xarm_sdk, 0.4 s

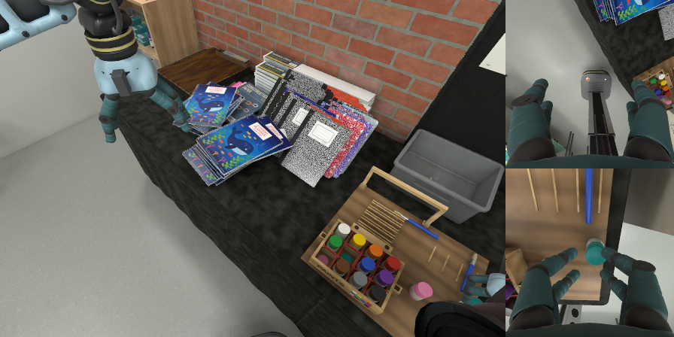R 123 -608 92, 1 0 -100, -81 -59 -1, 32, tips 19 -24 131, 19 24 131, -19 23 131, -19 -23 131. L 503 96 486, 0 0 -100, 0 -100 0, 112, tips 19 66 131, 19 -66 131, -19 -66 131, -19 66 131. Base. Camera 126 -18 779, 62 -13 -78, -21 -98 0
right.set_servo_cartesian([123.0, -607.7, 92.2, -179.3, -0.2, -53.8])
right.set_gripper_position(240)
right.move_thumb(18.7, -24.0, 131.0)
right.move_index(18.6, 23.7, 131.1)
right.move_middle(-18.6, 23.4, 131.3)
right.move_ring(-18.6, -23.1, 131.0)
left.set_servo_cartesian([503.0, 95.7, 486.3, -179.9, 0.1, 0.0])
left.set_gripper_position(850)
left.move_thumb(18.6, 66.1, 131.0)
left.move_index(18.6, -66.1, 131.0)
left.move_middle(-18.6, -66.1, 131.0)
left.move_ring(-18.6, 66.1, 131.0)
base.move(0.0, 0.0, 0.0)

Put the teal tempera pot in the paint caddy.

right.set_servo_cartesian([116.8, -614.8, 87.5, -180.0, -0.1, -53.8])
right.set_gripper_position(242)
right.move_thumb(18.8, -24.5, 131.5)
right.move_index(18.6, 24.3, 130.9)
right.move_middle(-18.6, 23.3, 131.4)
right.move_ring(-18.6, -23.6, 131.0)
left.set_servo_cartesian([503.5, 96.1, 486.2, -180.0, 0.1, 0.0])
base.move(0.0, -0.1, 0.0)
